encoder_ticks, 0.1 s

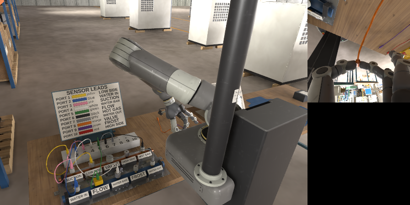R joints -43 66 -59 118 23 62 8, 400 -134 220, -42 -31 -85, 45 -88 10, 6, tips 0 -18 158, 30 95 176, 0 11 161, -30 94 176. Torso joints 983. Base. Camera -367 541 898, 76 -47 -45, -51 -86 3
1557,2795,1377,3396,2313,2752,2135,6,0,-18,158,30,95,176,0,11,161,-30,94,176,983,0,0,2048

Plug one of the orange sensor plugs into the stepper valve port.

1488,2729,1363,3420,2303,2739,2127,0,0,-1,147,30,94,177,0,-15,142,-30,94,176,983,0,0,2048
